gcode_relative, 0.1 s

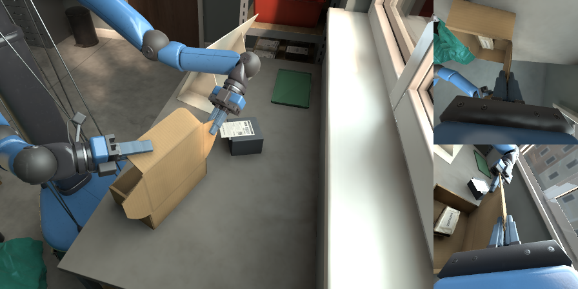R 635 -53 255, 45 86 -24, 48 -1 88, 6. L 676 155 182, -3 -83 -56, 100 -2 -2, 6. Base. Camera 1038 -349 738, -40 59 -71, 83 56 0

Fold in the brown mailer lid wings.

T1 G91 G1 X-1.1 Y-0.8 Z-2.7 A-0.1 B-4.1 C0.0 S0.5
T2 G91 G1 X0.0 Y0.0 Z0.0 A0.0 B0.0 C0.0 S0.0
